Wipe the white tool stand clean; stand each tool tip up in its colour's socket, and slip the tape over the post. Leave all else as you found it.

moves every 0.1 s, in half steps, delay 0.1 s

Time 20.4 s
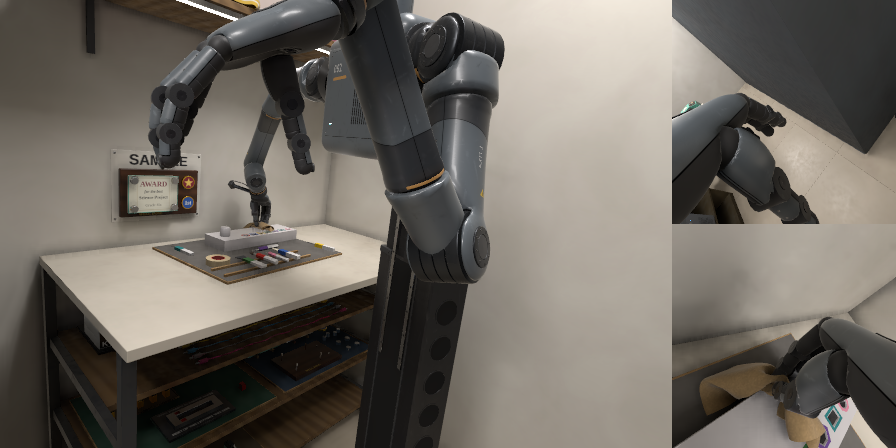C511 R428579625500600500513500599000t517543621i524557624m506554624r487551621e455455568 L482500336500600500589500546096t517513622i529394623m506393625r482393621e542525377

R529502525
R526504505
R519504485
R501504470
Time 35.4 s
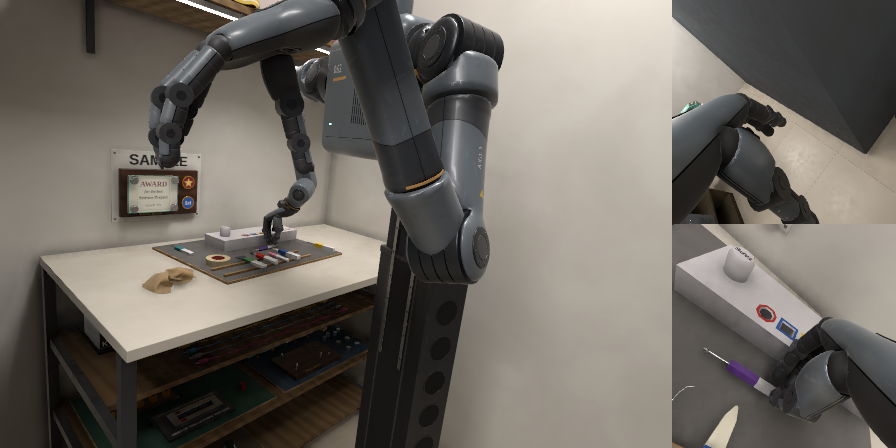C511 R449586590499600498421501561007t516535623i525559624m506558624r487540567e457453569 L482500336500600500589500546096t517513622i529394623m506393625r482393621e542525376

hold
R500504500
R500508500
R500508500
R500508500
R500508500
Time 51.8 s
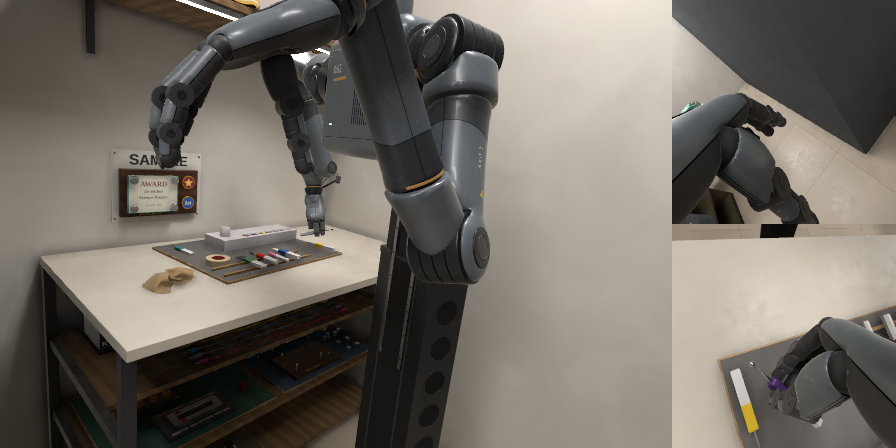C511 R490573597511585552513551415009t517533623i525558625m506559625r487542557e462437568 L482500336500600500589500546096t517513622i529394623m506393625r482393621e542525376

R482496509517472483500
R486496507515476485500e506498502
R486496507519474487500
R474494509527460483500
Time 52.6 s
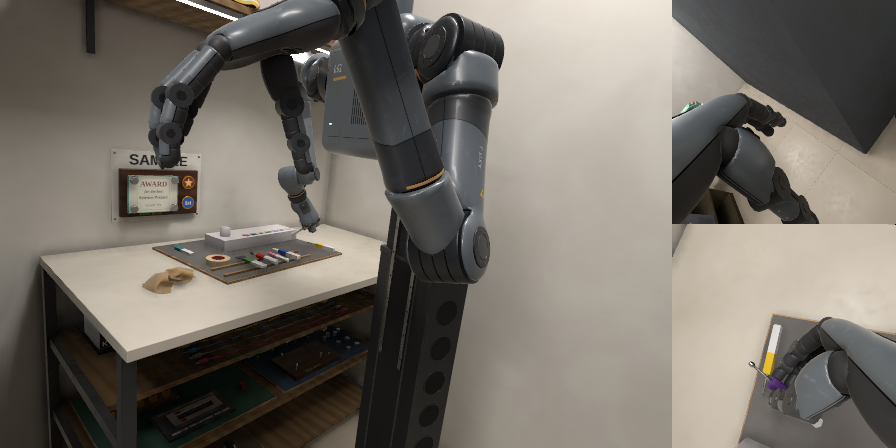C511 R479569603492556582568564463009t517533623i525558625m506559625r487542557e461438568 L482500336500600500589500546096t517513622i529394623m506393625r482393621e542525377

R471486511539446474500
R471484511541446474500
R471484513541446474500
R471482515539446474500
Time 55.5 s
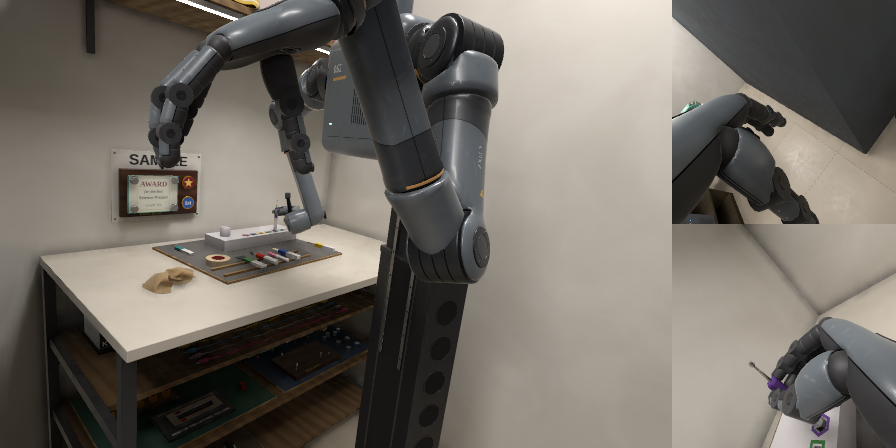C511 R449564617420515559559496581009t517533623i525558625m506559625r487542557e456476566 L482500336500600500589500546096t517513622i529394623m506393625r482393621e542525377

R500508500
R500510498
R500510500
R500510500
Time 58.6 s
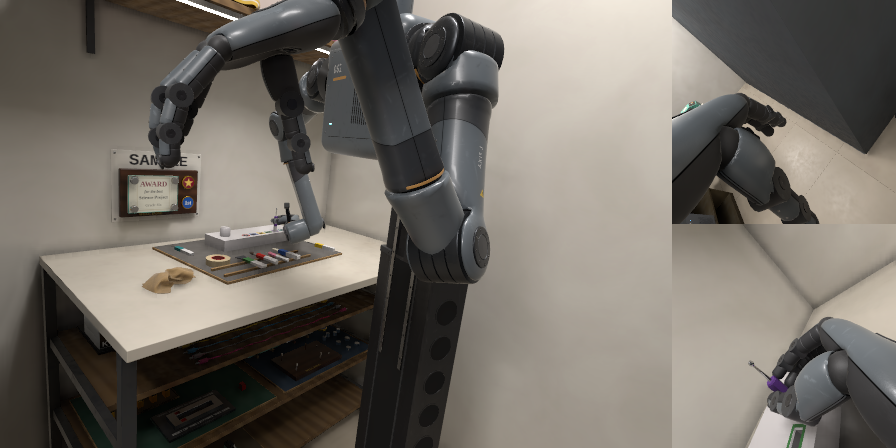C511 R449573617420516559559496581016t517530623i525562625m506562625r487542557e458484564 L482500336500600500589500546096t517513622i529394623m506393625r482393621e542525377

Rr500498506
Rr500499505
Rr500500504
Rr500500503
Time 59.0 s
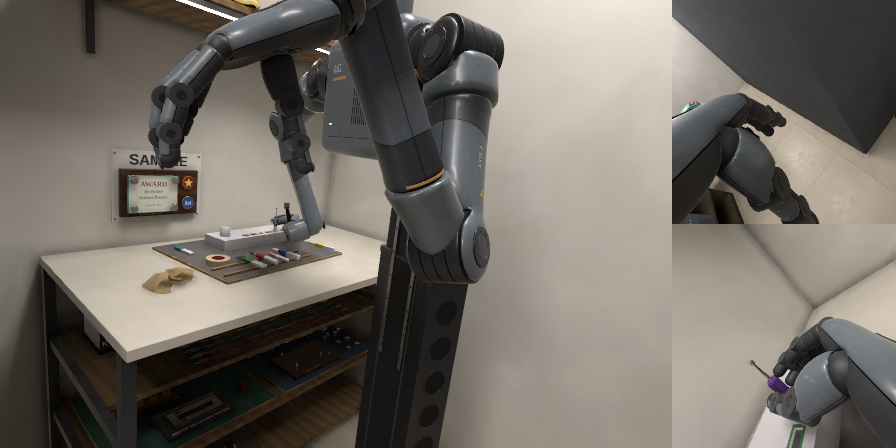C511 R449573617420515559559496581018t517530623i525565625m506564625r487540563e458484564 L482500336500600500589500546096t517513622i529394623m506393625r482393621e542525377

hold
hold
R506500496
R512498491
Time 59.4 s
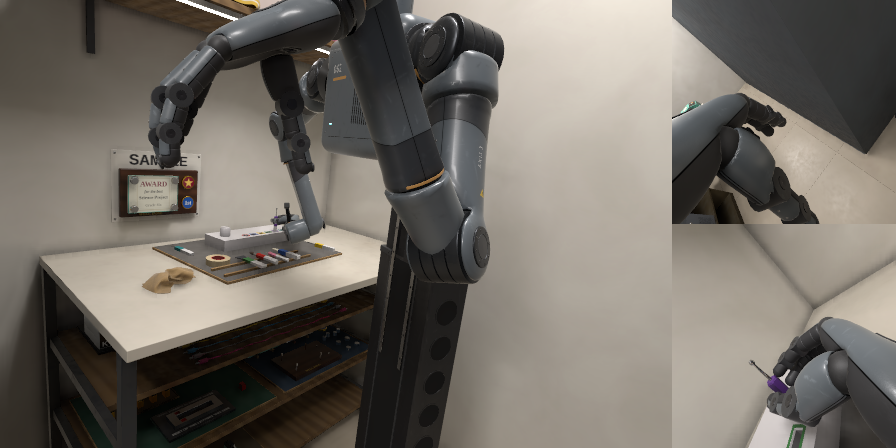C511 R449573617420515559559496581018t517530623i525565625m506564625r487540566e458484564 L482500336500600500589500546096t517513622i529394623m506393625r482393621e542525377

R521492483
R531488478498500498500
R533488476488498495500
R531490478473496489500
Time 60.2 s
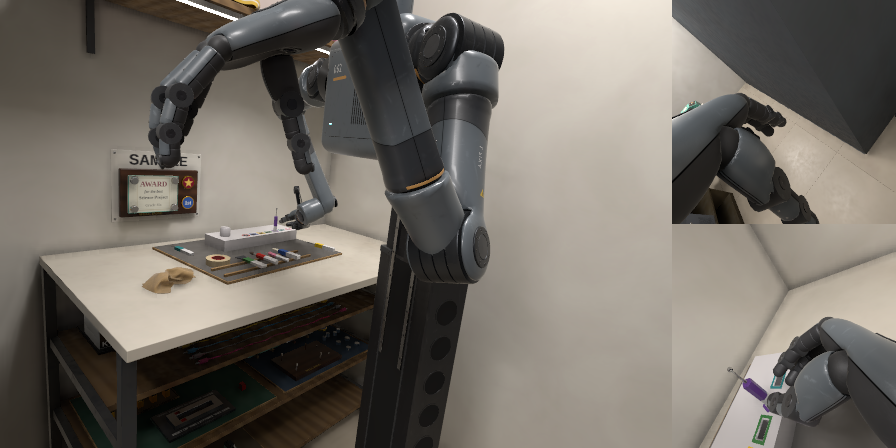C511 R458572609423546544556516581018t517530623i525565625m506564625r487540566e458468569 L482500336500600500589500546096t517513622i529394623m506393625r482393621e542525377

R503510486436492465500
R499510484438492461500
R495508480442490459500
R495506474448490458500
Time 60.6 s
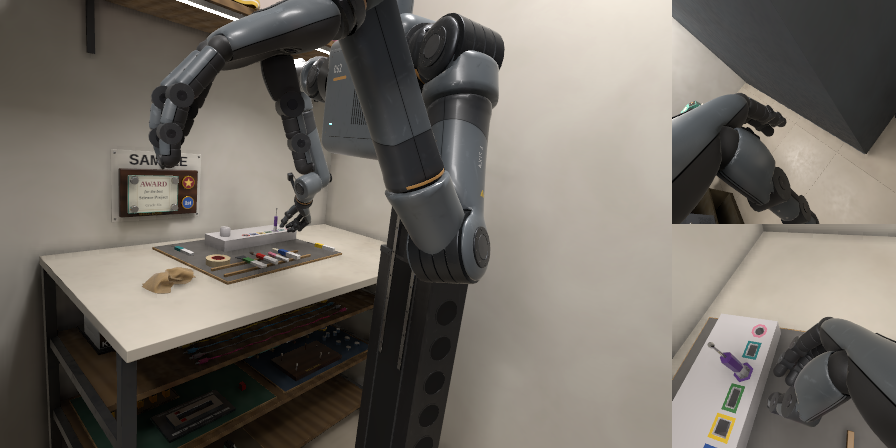C511 R459575605438578511558537572018t517530623i525565625m506564625r487540566e460447570 L482500336500600500589500546096t517513622i529394623m506393625r482393621e542525377

R496500468458492452500
R494496460465494446500
R491492446474494451500
R493488444486492461500
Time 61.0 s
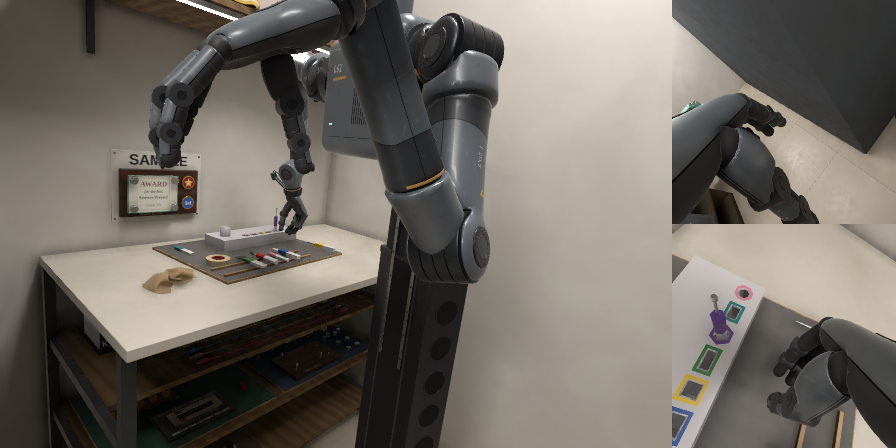C511 R459575595468593482568535564018t517530623i525565625m506564625r487540566e462437568 L482500336500600500589500546096t517513622i529394623m506393625r482393621e542525377

R493488448496492464500
R495484434500490464500
R498476412504484462500i500499500
R499472404510478465500
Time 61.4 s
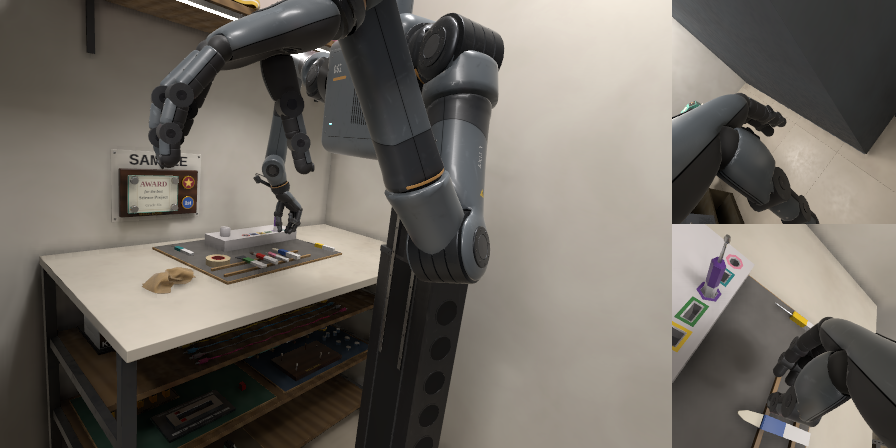C511 R460572582496597478571518568018t517530623i525565625m506564625r487540566e461435567 L482500336500600500589500546096t517513622i529394623m506393625r482393621e542525377

R499476406513476475500
R500490424511480485500
R497510446508488492500
R496522468504494496500
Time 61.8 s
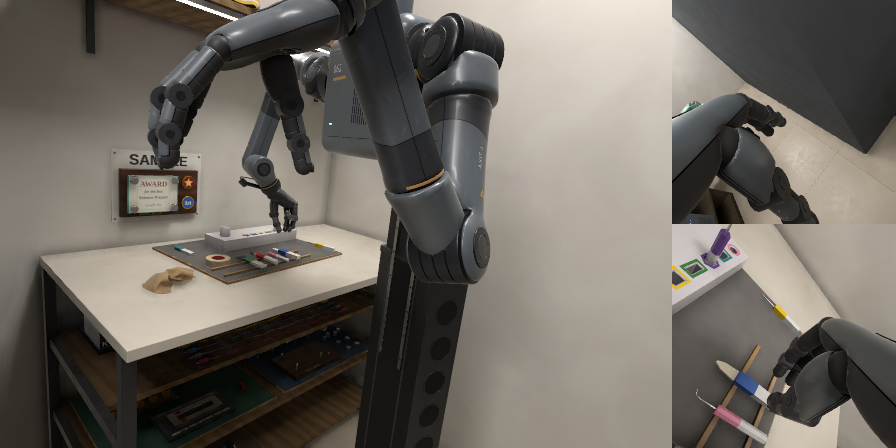C511 R461568564515598487561501579018t517530623i525564625m506564625r487540566e459436566 L482500335500600500589500546096t517513622i529394623m506393625r482393621e542525377

R495522484
R498516494
hold
hold
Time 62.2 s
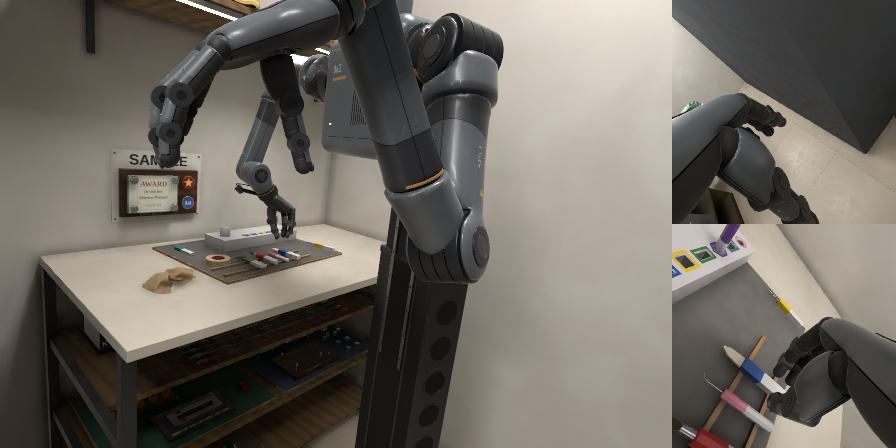C511 R460572561516598489559500580018t517530623i525564625m506564625r487540566e456442566 L482500336500600500589500546096t517513622i529394623m506393625r482393621e542525377

R500500500
R498510496
R496522492
R491536486
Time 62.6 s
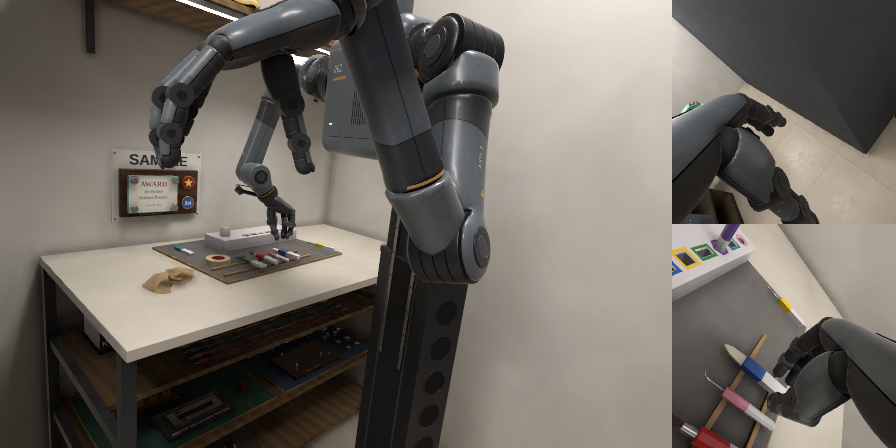C511 R460573560516598489560500580018t517530623i525564625m506564625r487540566e456443567 L482500336500600500589500546096t517513622i529394623m506393625r482393621e542525377

R489544483500502500500
R491544486
R494538492
R498532496
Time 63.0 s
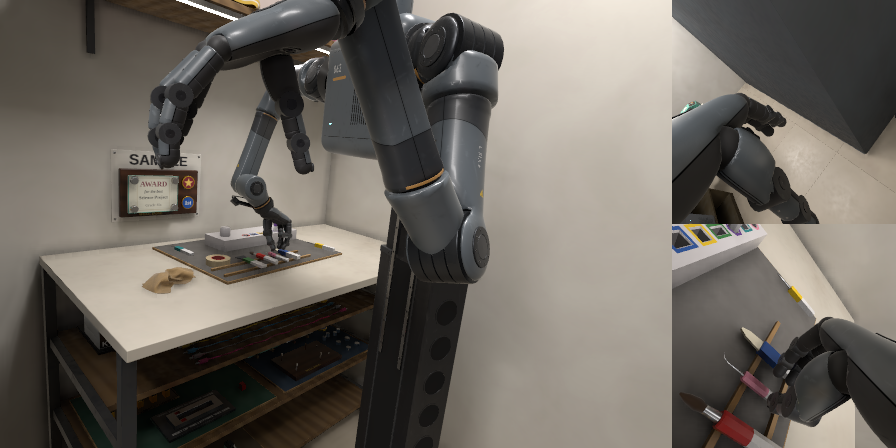C511 R458582558516598488560500580018t517530623i525564625m506564625r487540566e452452566 L482500336500600500589500546096t517513622i529394623m506393625r482393621e542525377

R500526498
R500518500
R500512500
R500506500
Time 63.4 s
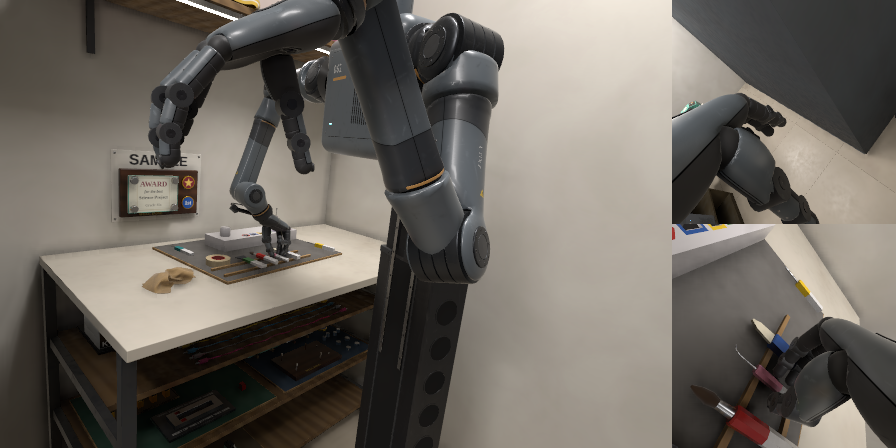C511 R458587557516598488560500580018t517530623i525564625m506564625r487540566e451458566 L482500336500600500589500546096t517513622i529394623m506393625r482393621e542525377

hold
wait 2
Rt500504500i499494500m500495500
hold
Rt500504500i499494500m500495500
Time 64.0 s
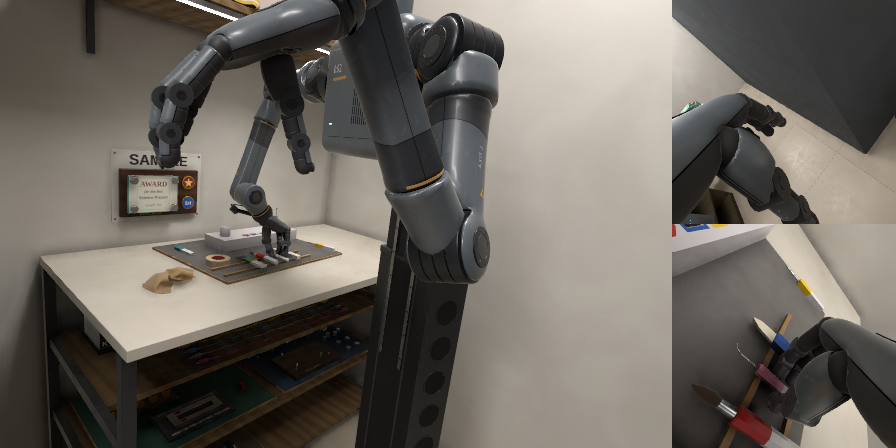C511 R458588557516598488560500580016t517530623i525563625m506563625r487540566e451459566 L482500336500600500589500546096t517513622i529394623m506393625r482393621e542525377

Rt500504500i499494500m500495500
Rt500499500i500498500m500497500
Rt500505498i500497498m500498498
Rt501511497i500495498m500497498r500500497
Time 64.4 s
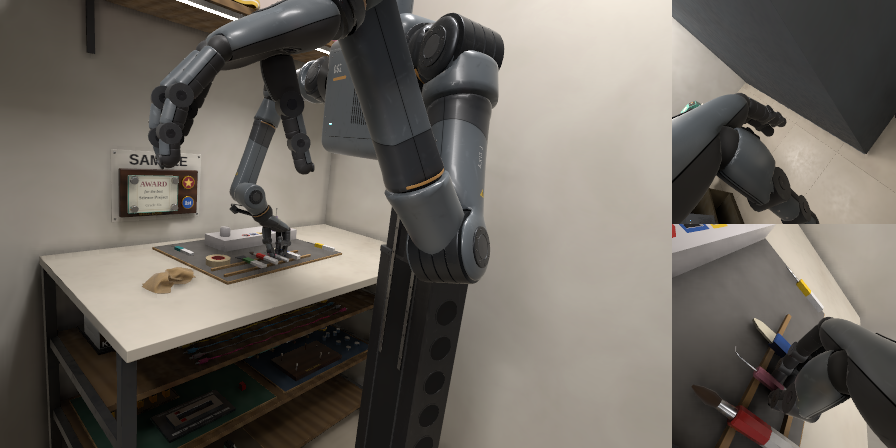C511 R458588557516598488560500580009t517532624i524557626m506558625r487540566e451458566 L482500336500600500589500546096t517513622i529394623m506393625r482393621e542525377

Rt502515495i499494497m500495497
Rt502513496r500500497
Ri499492497m500494497r500500497
Rr500500497
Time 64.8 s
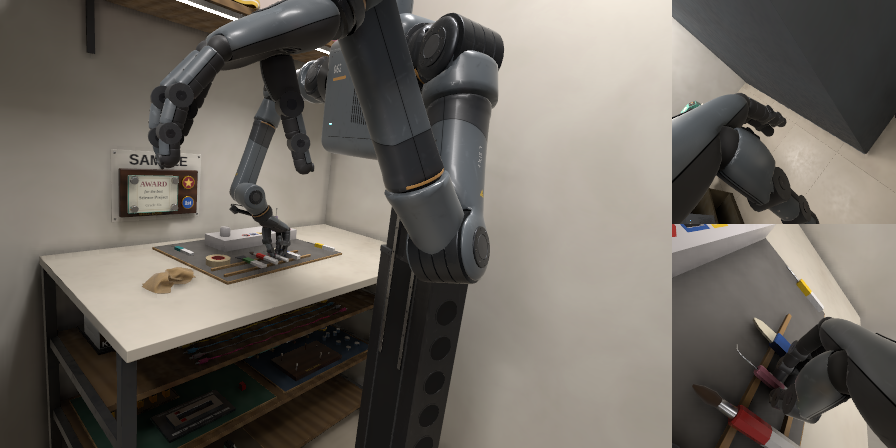C511 R458588557516598488560500580007t517534623i524558625m506558624r487540563e451459566 L482500336500600500589500546096t517513622i529394623m506393625r482393621e542525377

Rr500500497
hold
Rm500494498r500501497e510504506 Le500500500
Re516506509
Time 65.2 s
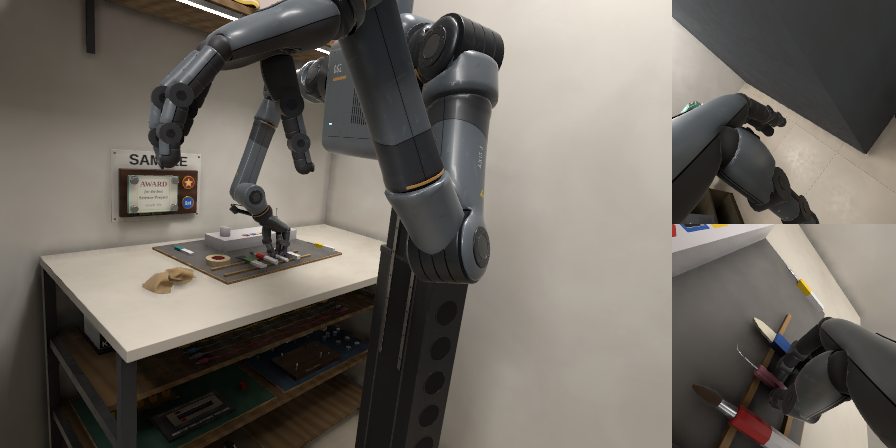C511 R458588557516598488560500580007t517534623i524558625m506558624r487540560e451459566 L482500336500600500589500546096t517513622i529394623m506393625r482393621e542525377

Re519508511 Le500500500
Rr500501499e516508509
Re521510511
Re521508511
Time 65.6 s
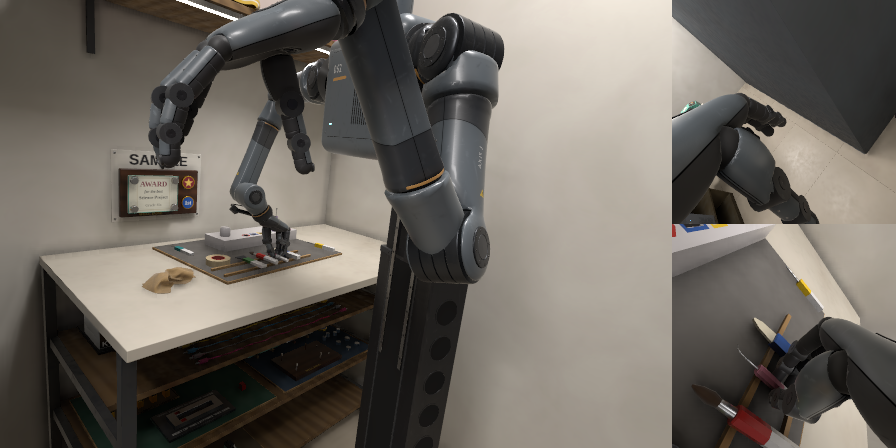C511 R458588557516598488560500580007t517534623i524558625m506558625r487541557e455460568 L482500336500600500589500546096t517513622i529394623m506393625r482393621e542525377

R500500500e518510509
Re523512511
R500496500
R500488500
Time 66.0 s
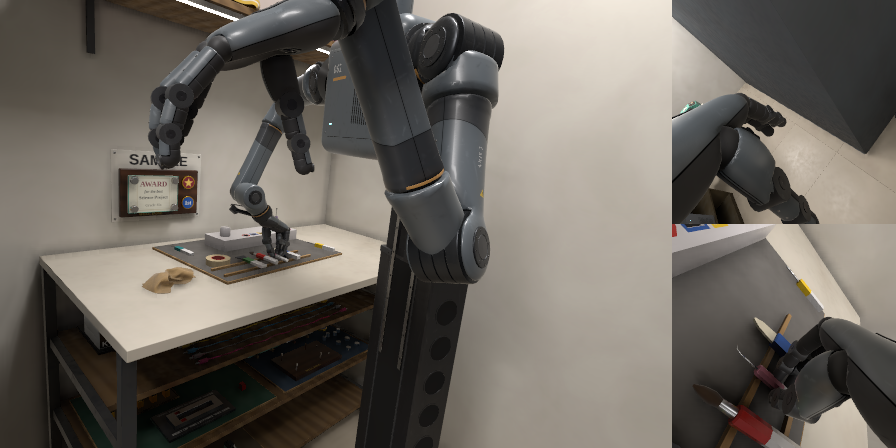C511 R458588557516598488560500580007t517534623i524558625m506558625r487542557e459462570 L482500336500600500589500546096t517513622i529394623m506393625r482393621e542525377

R500474500
R502460504
R509454520494506502500
R514458539488514507500
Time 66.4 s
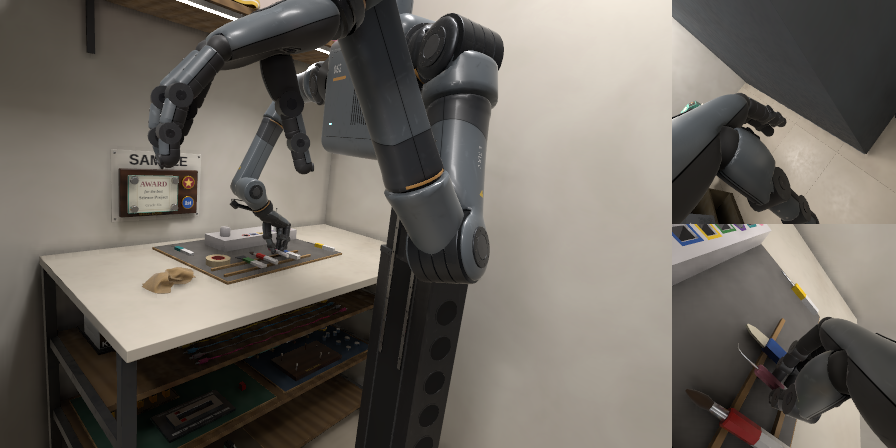C511 R458582558516598488560500580007t517534623i524558625m506558625r487542557e459456570 L482500336500600500589500546096t517513622i529394623m506393625r482393621e542525377

R519474567485520515500
R522490589483522525500
R521498601486518539500
R519498601494514548500
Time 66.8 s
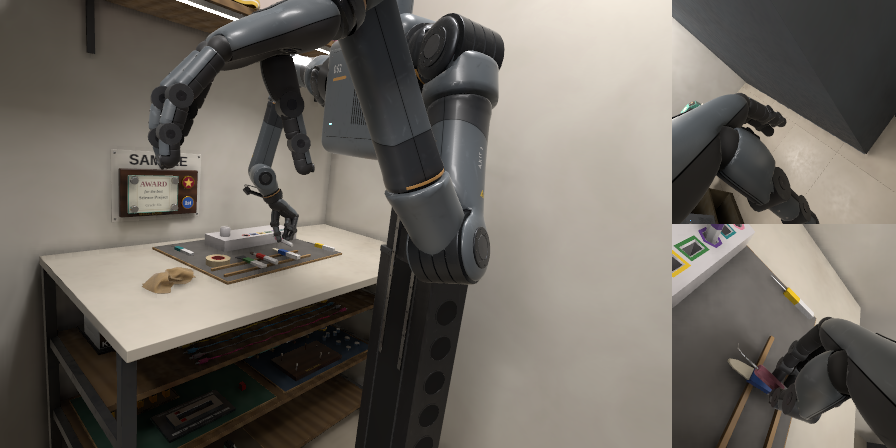C511 R462577570503597477570514570007t517534623i524558625m506558625r487542557e459441568 L482500336500600500589500546096t517513622i529394623m506393625r482393621e542525377

R521492595507510554500
R524486581517508555500
R525484559523506551500
R524482549528506545500
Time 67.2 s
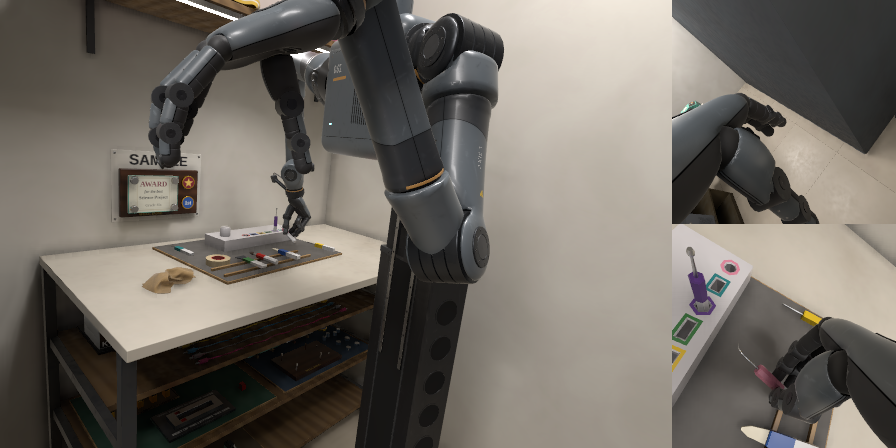C511 R464576590465592481565538566007t517534623i524558625m506558625r487542557e460436567 L482500336500600500589500546096t517513622i529394623m506393625r482393621e542525377

R524480549536506540500
R522478547544508542500
R518480549552512542500
R513484553558514539500
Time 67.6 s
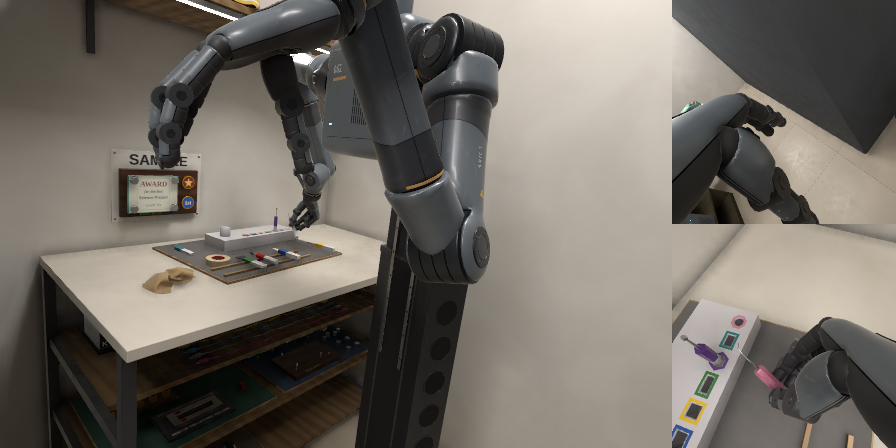C511 R467571602438578505555540573007t517534623i524558625m506558625r487542557e464441570 L482500336500600500589500546096t517513622i529394623m506393625r482393621e542525377

R507488554560516535500e558572531
R503490552560516531500e559580527
R501490552557514529500e551584516
R494490546553512525500e538582506
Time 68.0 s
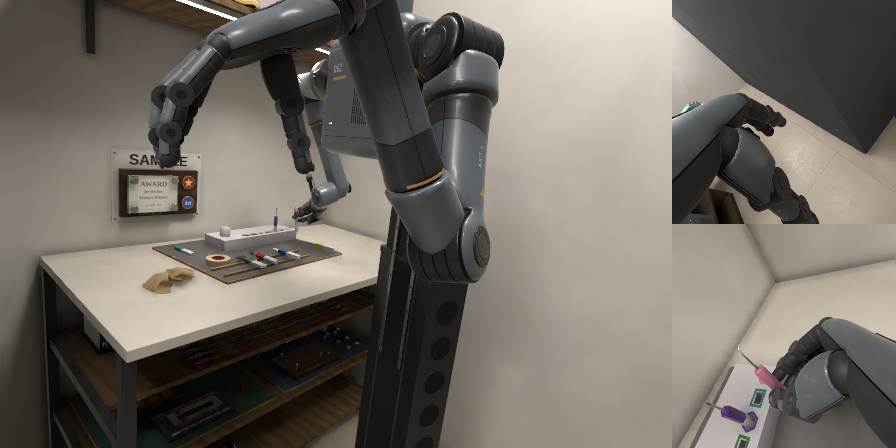C511 R469566616423550541556519581007t517534623i524558625m506558625r487542557e475455576 L482500336500600500589500546096t517513622i529394623m506393625r482393621e542524377

R488492541543510520500e530570501
R480500535529508515500e520554497
R472508533516504509500e516534497
R465512530e510524498
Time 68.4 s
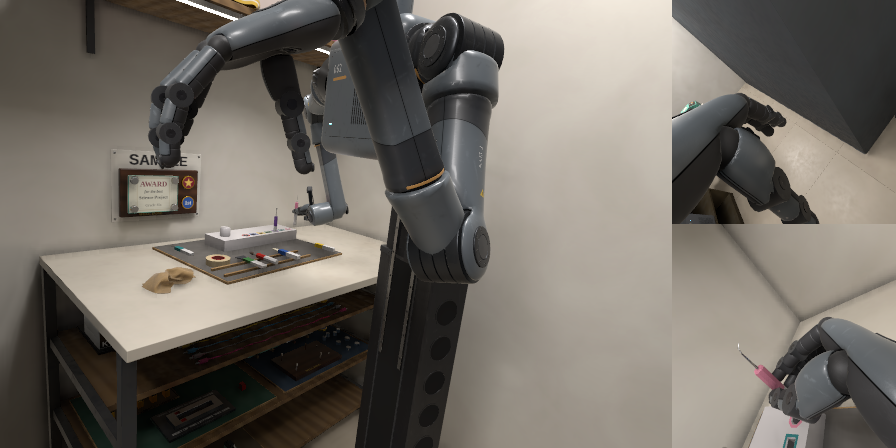C511 R466563626422523558560502580007t517534623i524558625m506558625r487542557e481469577 L482500336500600500589500546096t517513622i529394623m506393625r482393621e542525377

R469512524502502500500
R477510515
R486506509
hold
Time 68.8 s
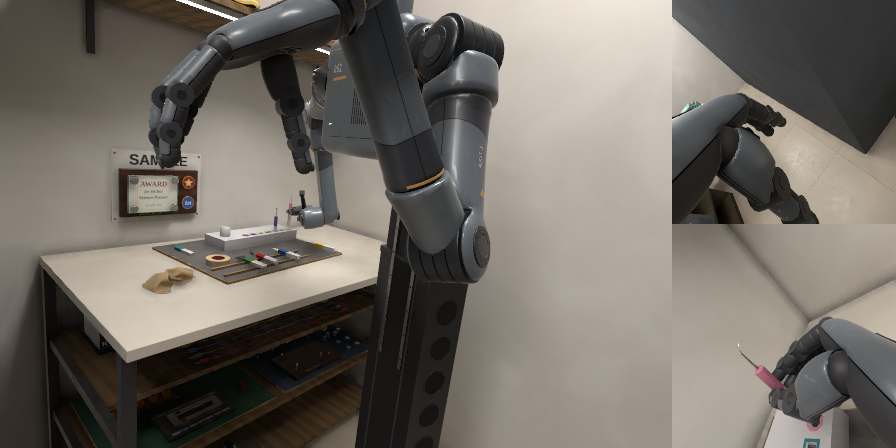C511 R460565631422519559561500580007t517534623i524558625m506558625r487542557e482473576 L482500336500600500589500546096t517513622i529394623m506393625r482393621e542525377

R498500500
hold
hold
R500502500
R502506500
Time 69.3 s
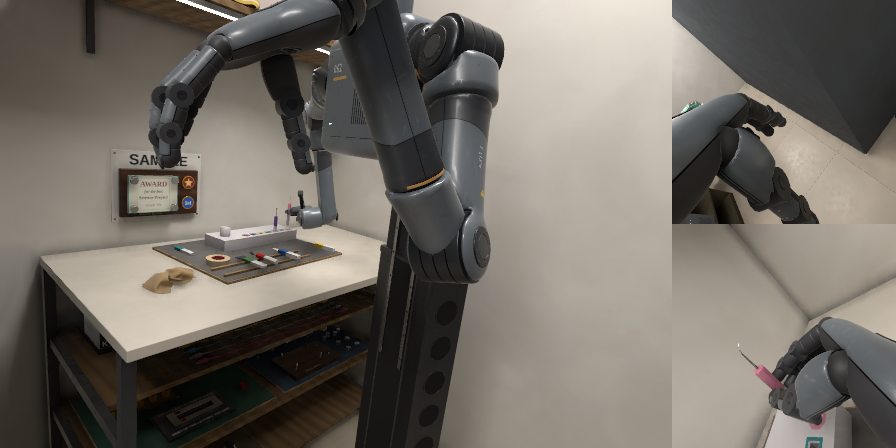C511 R459566632422520559561500580007t517534623i524558625m506558625r487542557e482473576 L482500336500600500589500546096t517513622i529394623m506393625r482393621e542525377

R502510498500500498500
R502512498
R502512500500502498500
R502510500
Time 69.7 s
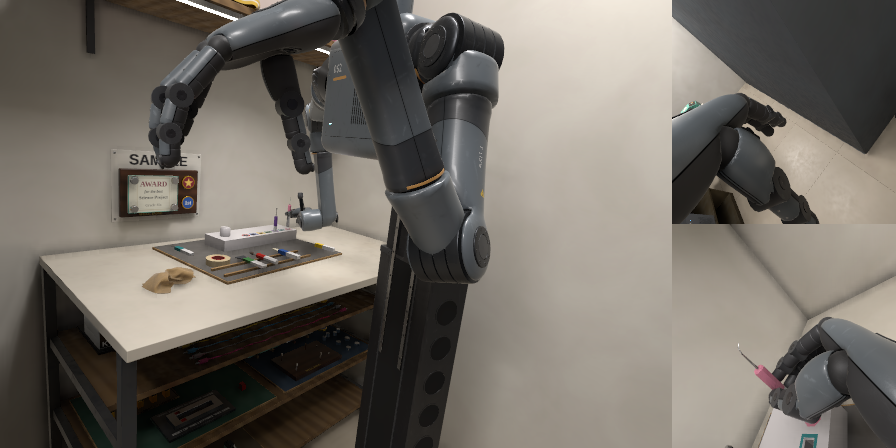C511 R459568632422520559561499580007t517534623i524558625m506558625r487542557e482475576 L482500336500600500589500546096t517513622i529394623m506393625r482393621e542525377

R500508500
R500508500
R500508500
R500508498
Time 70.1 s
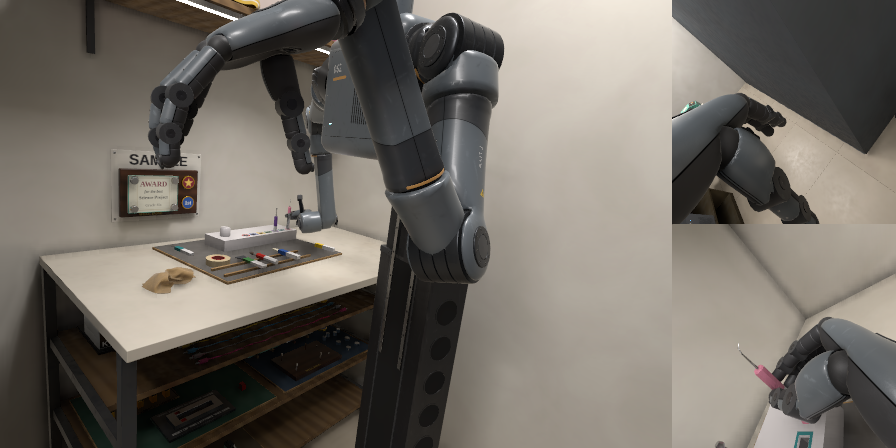C511 R460570632423521560561499579007t517534623i524558625m506558625r487542557e483477575 L482500336500600500589500546096t517513622i529394623m506393625r482393621e542525377

R500510498
R500510500
R500510500
R500512500
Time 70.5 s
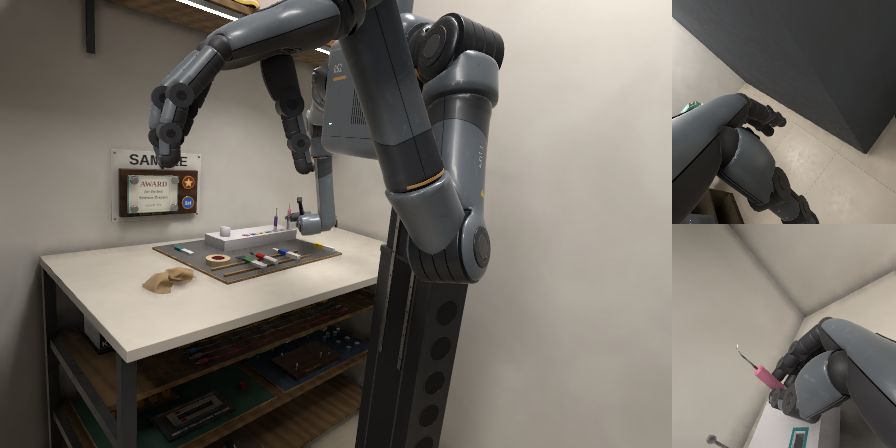C511 R459572632423521560561499579007t517534623i524558625m506558625r487542557e484479575 L482500336500600500589500546096t517513622i529394623m506393625r482393621e542525377

R500512500
R500510500
R500510500
R500510500
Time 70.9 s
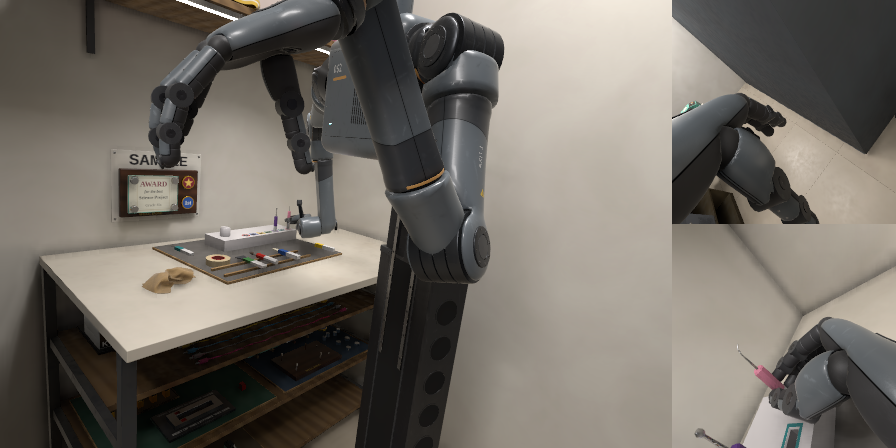C511 R460574631423521560561499579007t517534623i524558625m506558625r487542557e484481574 L482500336500600500589500546096t517513622i529394623m506393625r482393621e542525377

R500510500
R500508500
R500508500
R500508500
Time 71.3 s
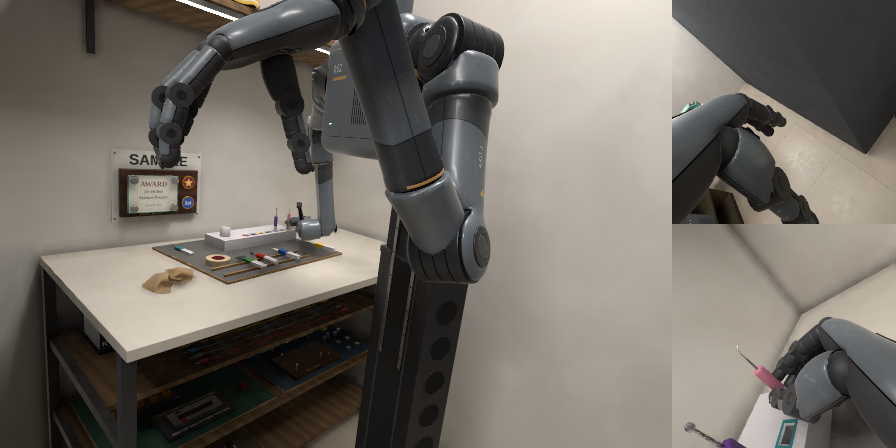C511 R460576632423521560561499579007t517534623i524558625m506558625r487542557e485484574 L482500336500600500589500546096t517513622i529394623m506393625r482393621e542525377

R500508500
R500508500t500512497m500494497r500501499
R500510500
R500510498
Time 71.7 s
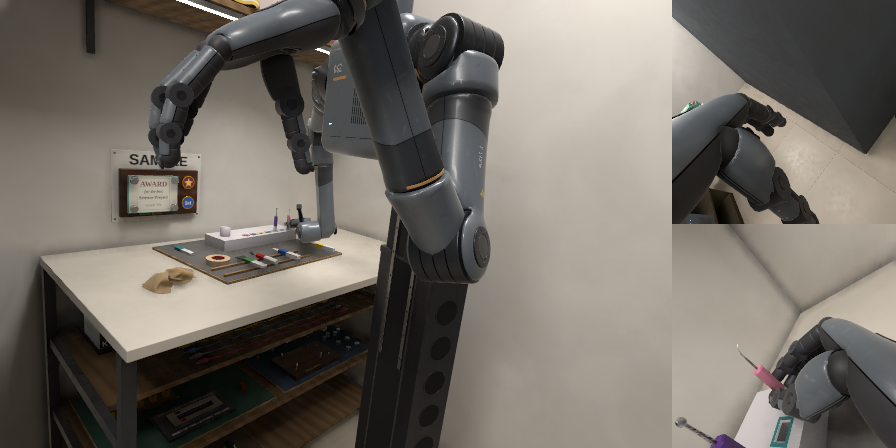C511 R460578632423520560561499579007t517534623i524558625m506557624r486543556e485486573 L482500336500600500589500546096t517513622i529394623m506393625r482393621e542525377

R500498500
R500498500
hold
hold
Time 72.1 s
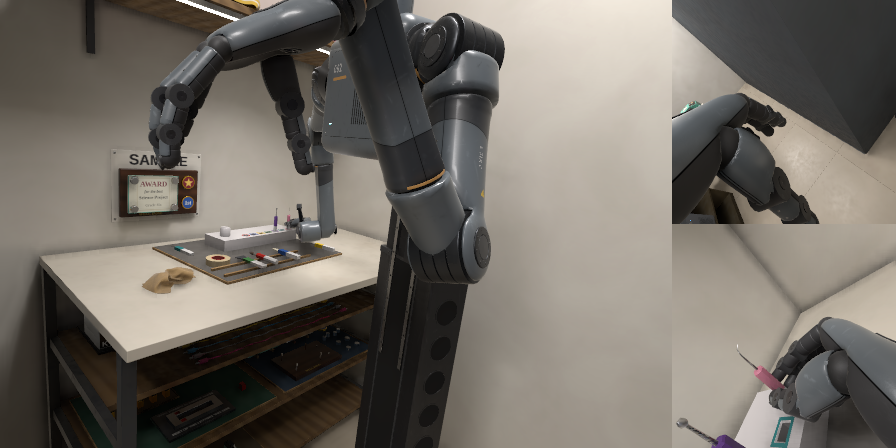C511 R460578632423521560561499579007t516534624i524557625m506558624r486543556e485485573 L482500336500600500589500546096t517513622i529394623m506393625r482393621e542525377

hold
hold
Rt501507498i500495499m500496499
Rt500501500i500499500m500499500
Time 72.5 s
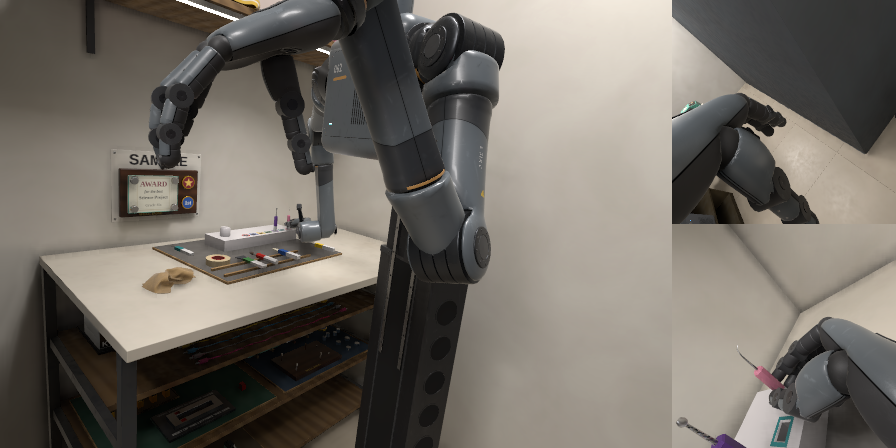C511 R460578631423521560561499579007t516534624i524557625m506558624r486543556e485485573 L482500335500600500589500546096t517513622i529394623m506393625r482393621e542525377

Rt500499500i500501500m500501500
Rt500499500i500501500m500501500
Rt500498500i500502500m500502500
Rt500498500i500503500m500503500
Rt500497499m500503499
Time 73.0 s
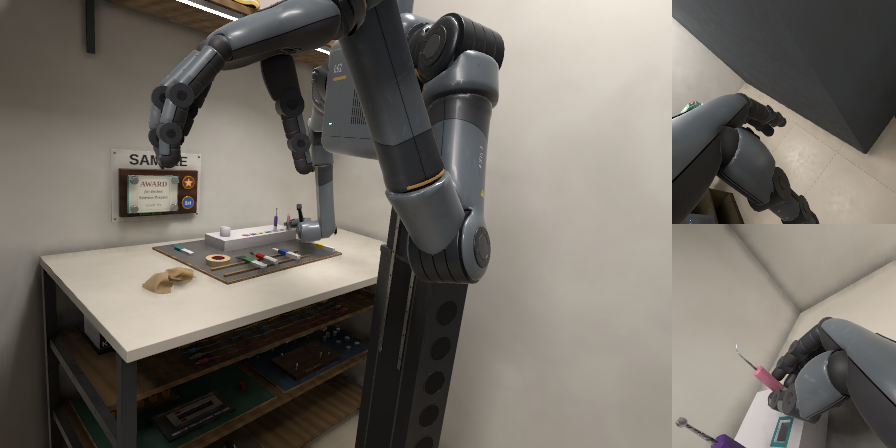C511 R460578631423521560561499579011t517532624i525559625m506559625r486543556e485485573 L482500336500600500589500546096t517513622i529394623m506393625r482393621e542525377

Rt500499500i500503500r500499503
Ri500502499m500501500r500499505
Rt500501500r500499505
Rr500499505
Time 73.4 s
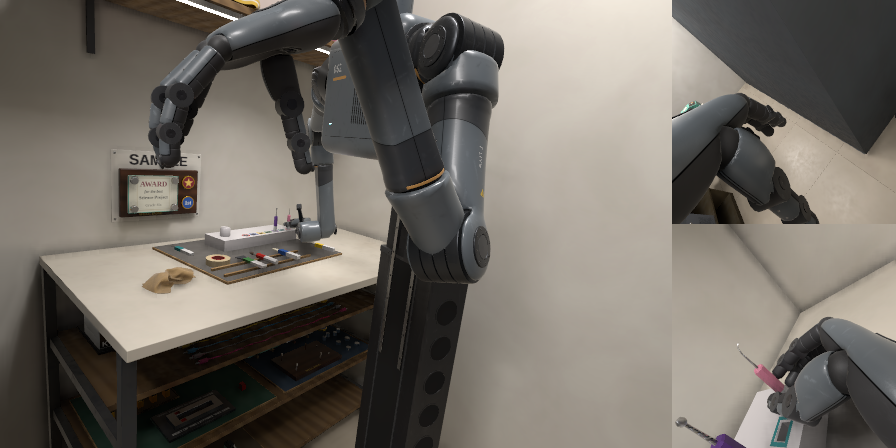C511 R460578631423521560561499579016t516530624i525563625m506562624r487542559e485485573 L482500336500600500589500546096t517513622i529394623m506393625r482393621e542525377

Rr500499505
Rr500499504
Rr500499503
hold
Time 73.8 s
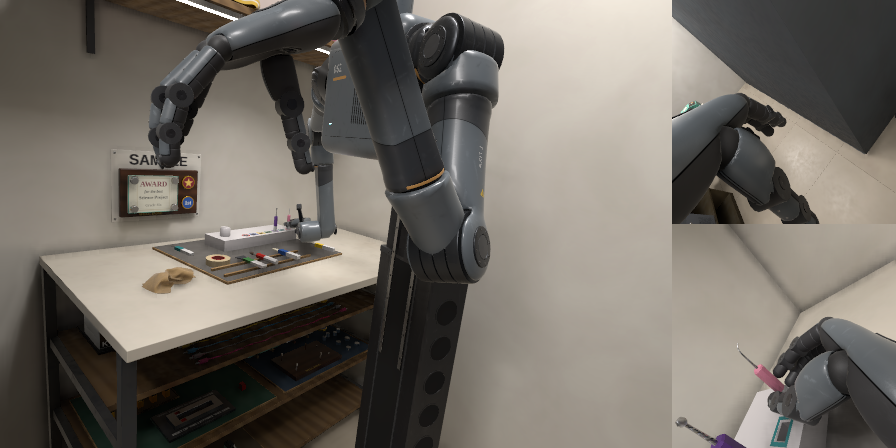C511 R460578631423521560561499579016t517531623i525563624m506563625r487541565e485485573 L482500336500600500589500546096t517513622i529394623m506393625r482393621e542525377

hold
R504500496
R512498491
R521492481
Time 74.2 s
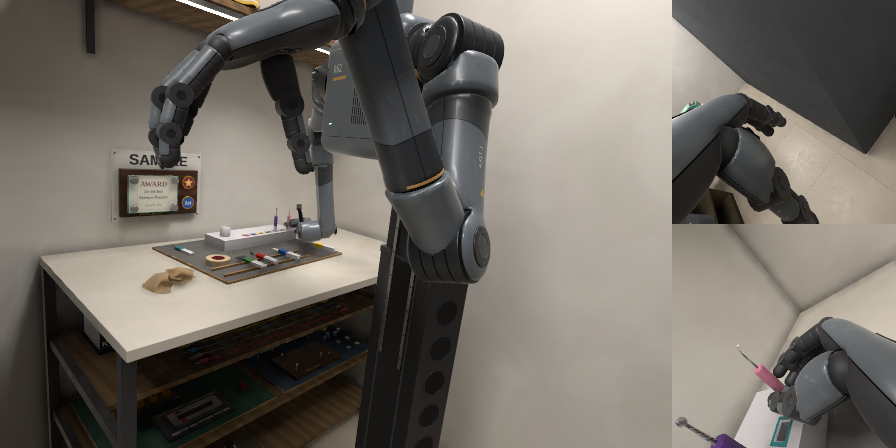C511 R460578631423521560561499579016t517531623i525563624m506563625r487540567e485485573 L482500336500600500589500546096t517513622i529394623m506393625r482393621e542525377

R527486471498498498500t500497500i500503500m500504500
R516482459490494496500t500495500i500504500m500505500
R495480448480488493500
R465480438467480490500
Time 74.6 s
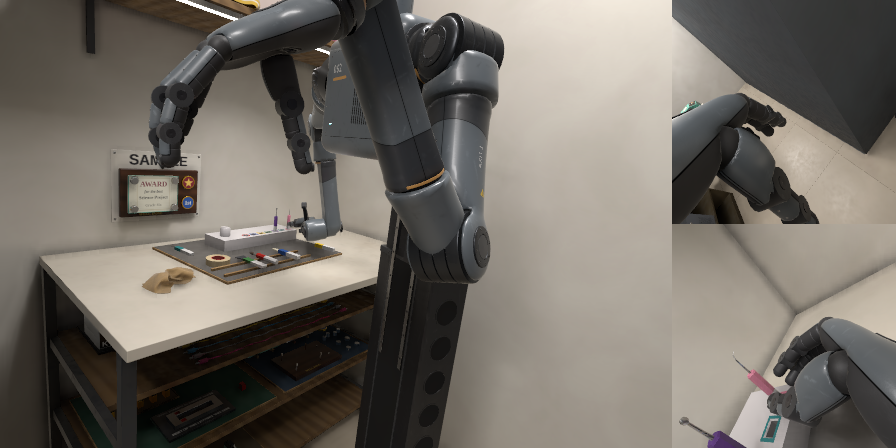C511 R464576625422524558560501580021t516528623i525566624m506566625r487540567e485481575 L482500336500600500589500546096t517513622i529394623m506393625r482393621e542525377

R437482431459474486500
R419484432455470482500
R409486436451468480500
R397488449451468478500
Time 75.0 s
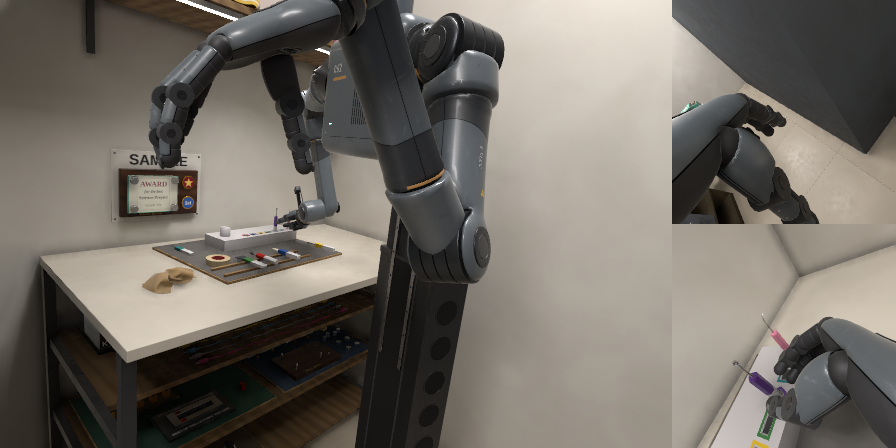C511 R452572610417545534546519587025t516526623i525567624m506567625r487540567e476463576 L482500336500600500589500546096t517513622i529394623m506393625r482393621e542525377

R390490461453468474500
R385490474454470470500
R389490481460474468500
R422490492475484475500
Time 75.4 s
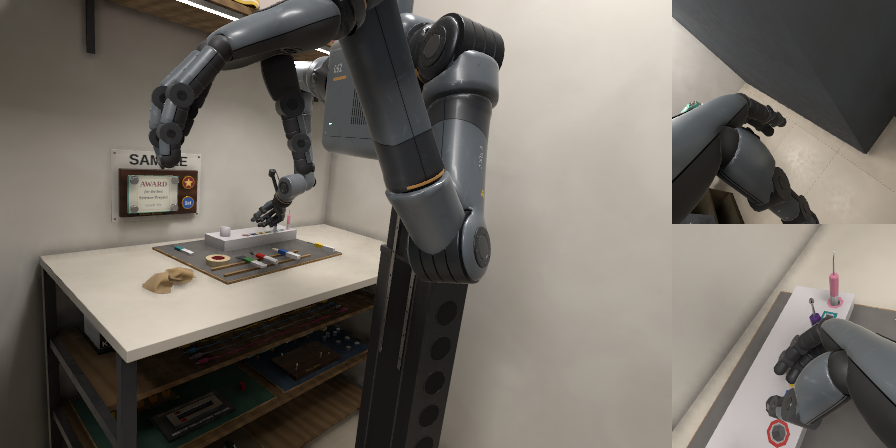C511 R430571600424564496532543584025t517526623i525567624m506567625r487540567e464445571 L482500336500600500589500546096t517513622i529394623m506393625r482393621e542525377

R458492498489494485500
R478494497496496490500
R480496495496496492500
R478496495496498492500
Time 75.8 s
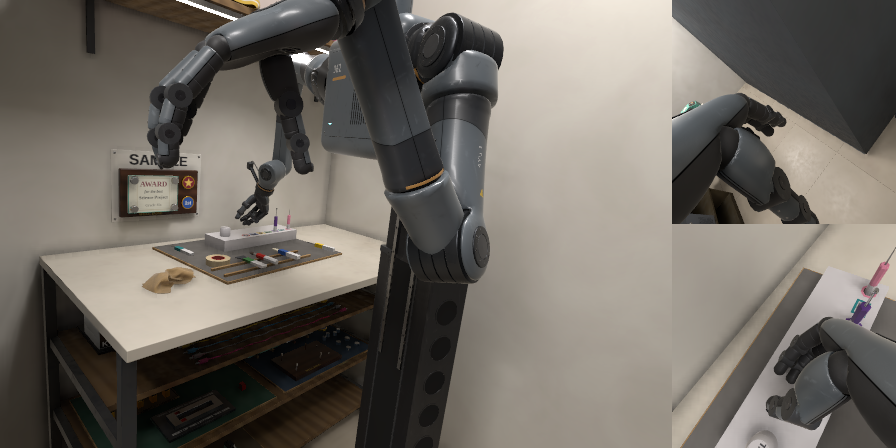C511 R418570597434573482532549581025t517526623i525567624m506567625r487540567e460440568 L482500336500600500589500546096t517513622i529394623m506393625r482393621e542525377

R478496495496498492500
R478496497496498490500
R478496499498498490500
R480494497498498492500
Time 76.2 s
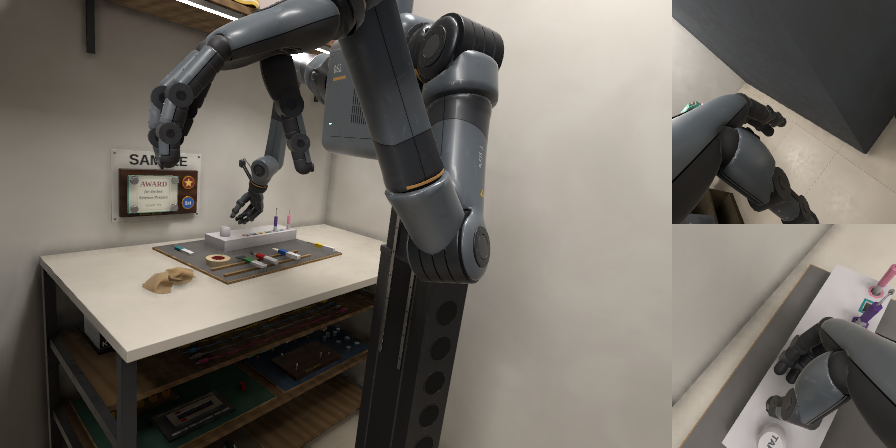C511 R414569596439576479534550580025t517526623i525567624m506567625r487540567e460439567 L482500336500600500589500546096t517513622i529394623m506393625r482393621e542525377

R480494491496498490500
R467494482495496484500
R455490474497496478500
R451488472499498474500
